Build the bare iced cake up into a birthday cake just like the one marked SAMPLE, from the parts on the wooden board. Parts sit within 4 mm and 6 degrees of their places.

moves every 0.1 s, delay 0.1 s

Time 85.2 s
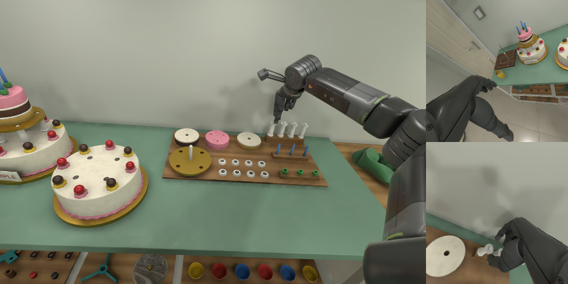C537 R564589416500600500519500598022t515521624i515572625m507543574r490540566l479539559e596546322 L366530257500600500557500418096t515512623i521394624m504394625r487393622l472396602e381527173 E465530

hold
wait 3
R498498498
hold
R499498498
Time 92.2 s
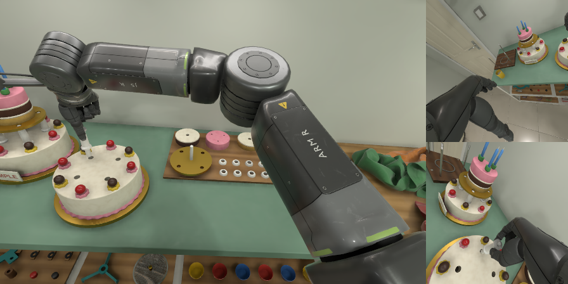C536 R425578357500600500448500586003t515535624i515562625m507545564r490542558l478541552e518530328 L367530257501600500557500418096t515512623i521394624m504394625r487393622l472396602e382527173 E465530

hold
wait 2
R501500500
R501501501
R500503502
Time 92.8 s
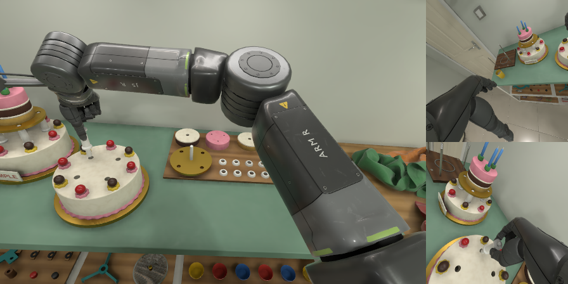C536 R425578357500600500448500586003t515535624i515562625m507545564r490542558l478541552e518530328 L367530257501600500557500418096t515512623i521394624m504394625r487393622l472396602e382527173 E465530

R501503502
R501503500
R502503500
R502504499
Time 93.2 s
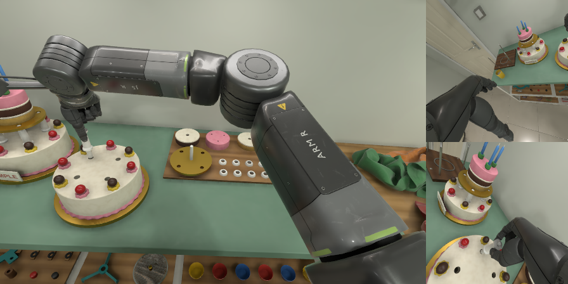C536 R425580357500600500448500586003t515535624i515562625m507545564r490542558l478541552e518531329 L367530257501600500557500418096t515512623i521394624m504394625r487393622l472396602e382527173 E465530

R502505499
R501505499
R501505499
R501505499
